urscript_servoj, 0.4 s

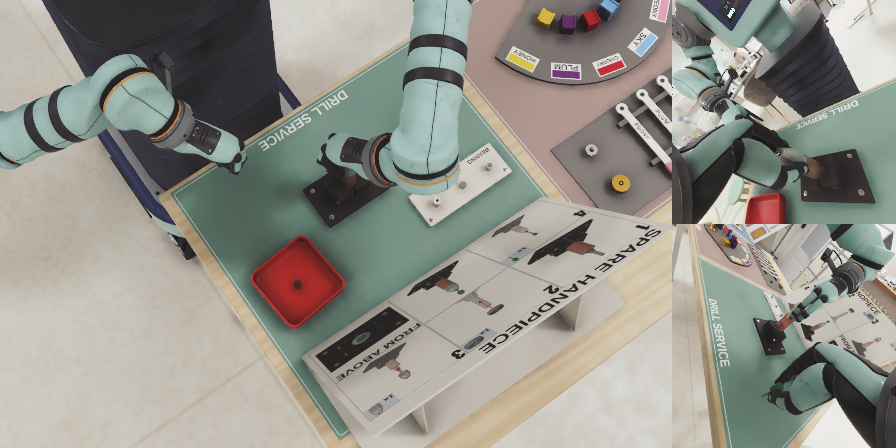R joints 24 33 -35 132 55 -99 56, 390 -88 76, 4 3 -100, 83 55 5, 2, tips 12 29 104, 13 48 105, 6 38 53. L joints 78 23 -63 52 149 -118 -65, 498 37 101, -1 -1 -100, 85 52 -1, 12, tips 24 -25 104, 18 -55 106, 4 -45 103. Torso joints 258. Base. Camera 835 -232 1234, -24 18 -95, 58 82 1
servoj([0.4185, 0.5713, -0.6114, 2.2968, 0.9557, -1.7365, 0.9801]) # right
rq_move(249) # right
set_thumb([0.012, 0.029, 0.104]) # right
set_index([0.013, 0.048, 0.105]) # right
set_middle([0.006, 0.038, 0.053]) # right
servoj([1.3659, 0.3985, -1.1066, 0.9144, 2.6065, -2.0572, -1.1425]) # left
rq_move(217) # left
set_thumb([0.024, -0.025, 0.104]) # left
set_index([0.018, -0.055, 0.106]) # left
set_middle([0.004, -0.045, 0.103]) # left
set_torso([0.258])
set_base([0.000, 0.000, 0.0000])

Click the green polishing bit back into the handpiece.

servoj([0.4171, 0.5709, -0.6124, 2.3006, 0.9543, -1.7386, 0.9822]) # right
rq_move(255) # right
set_thumb([0.013, 0.037, 0.102]) # right
set_index([0.014, 0.040, 0.102]) # right
servoj([1.3793, 0.3812, -1.1188, 0.8959, 2.6272, -2.1135, -1.1634]) # left
rq_move(255) # left
set_thumb([0.009, -0.053, 0.091]) # left
set_index([0.017, -0.036, 0.099]) # left
set_middle([0.005, -0.045, 0.102]) # left
set_base([0.000, 0.000, 0.0002])
